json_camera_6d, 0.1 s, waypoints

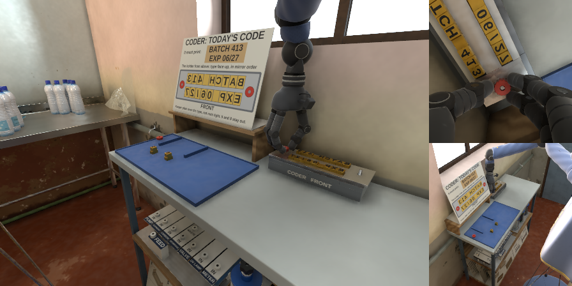R 220 5 659, 1 93 37, -97 10 -22, 18, tips 0 -21 176, 15 19 178, -15 20 178. Base. Camera 320, -2 -93 -36
{"arm": {"position": [0.220, 0.005, 0.659], "rotation": [0.240, 0.357, -0.903, -0.971, 0.102, -0.217], "gripper": 0.018, "thumb": [0.000, -0.021, 0.176], "index": [0.015, 0.019, 0.178], "middle": [-0.015, 0.020, 0.178]}, "base": [0.000, 0.000, 0.000]}

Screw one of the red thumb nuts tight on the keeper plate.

{"arm": {"position": [0.220, 0.000, 0.659], "rotation": [0.607, 0.286, -0.741, -0.794, 0.238, -0.559], "gripper": 0.021, "thumb": [0.000, -0.022, 0.176], "index": [0.015, 0.020, 0.178], "middle": [-0.015, 0.021, 0.178]}, "base": [0.000, 0.000, -0.001]}
